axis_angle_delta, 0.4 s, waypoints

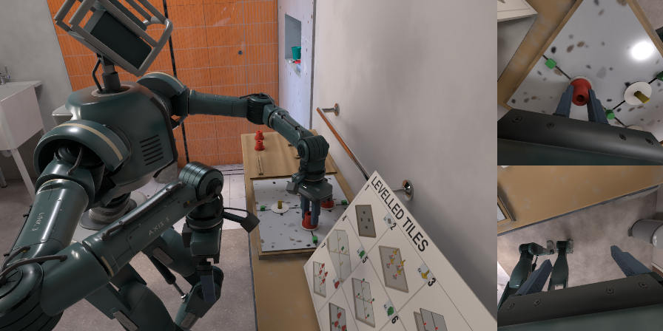R 319 -286 128, -1 0 -100, 16 -99 0, 110. L 515 19 52, 0 -1 -100, -67 74 -1, 26. Base. Camera 494 -786 635, -16 87 -46, 99 15 -5

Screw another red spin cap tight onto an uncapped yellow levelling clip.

right position: 0.0 0.0 0.0
left position: 0.0 0.1 0.0; rotation: 0.01 -0.03 -1.00 16.6; gripper: 1.7
base: 0.0 0.0 0.0
